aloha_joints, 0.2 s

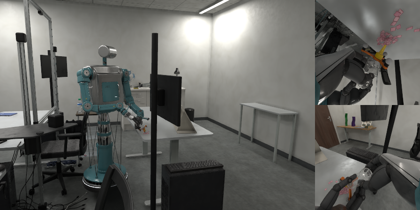R joints 18 10 -55 93 -18 -55 103, 450 37 113, 24 59 -77, 91 -40 -2, 28, tips 15 26 123, 24 69 125, 6 67 125. L joints 2 13 -20 80 87 -37 135, 455 69 88, 85 -52 12, 26 60 76, 16, tips 15 -33 123, 23 -64 125, 6 -63 124. Torso joints 404. Base. Camera 1846 -1386 626, -62 76 -17, 77 63 1
[0.036, 0.222, -0.352, 1.392, 1.527, -0.647, 2.362, 0.16, 0.015, -0.033, 0.123, 0.023, -0.064, 0.125, 0.006, -0.063, 0.124, 0.317, 0.174, -0.959, 1.627, -0.311, -0.954, 1.804, 0.29, 0.015, 0.026, 0.123, 0.024, 0.069, 0.125, 0.006, 0.067, 0.125, 0.404, 0.000, 0.000, 0.000]

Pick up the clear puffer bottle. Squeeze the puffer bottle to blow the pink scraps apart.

[0.033, 0.224, -0.350, 1.394, 1.525, -0.645, 2.363, 0.07, 0.015, -0.037, 0.122, 0.023, -0.061, 0.124, 0.006, -0.061, 0.123, 0.422, 0.238, -1.099, 1.631, -0.279, -0.997, 1.948, 0.16, 0.017, 0.033, 0.122, 0.023, 0.063, 0.124, 0.006, 0.065, 0.124, 0.403, 0.000, 0.000, 0.000]
